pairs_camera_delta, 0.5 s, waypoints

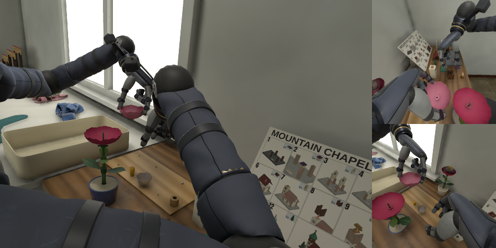R -91 36 604, -51 73 46, 40 -28 88, 18, tips 15 23 124, 15 70 126, 6 44 74, -10 40 66, -21 39 59. L -159 -47 718, -25 96 -13, -94 -21 28, 47, tips 15 -4 125, 15 -87 126, 6 -45 63, -10 -43 56, -22 -42 51. Camera 503, 11 -93 -35

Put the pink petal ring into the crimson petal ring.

R: position x=+0 y=+0 z=+0 grip=+1 thumb thumb_x=+0 thumb_y=+0 thumb_z=+0 index index_x=+0 index_y=+0 index_z=+0 middle middle_x=+0 middle_y=+0 middle_z=-1 ring ring_x=+0 ring_y=+0 ring_z=+0 little little_x=+0 little_y=+0 little_z=-1 | L: position x=-30 y=+23 z=-45 rotation rx=-1.0 ry=+5.5 rz=+2.0 grip=-15 thumb thumb_x=+0 thumb_y=-7 thumb_z=+0 index index_x=+0 index_y=+7 index_z=+0 middle middle_x=+0 middle_y=+0 middle_z=+0 ring ring_x=+0 ring_y=+0 ring_z=+0 little little_x=+1 little_y=+1 little_z=+1
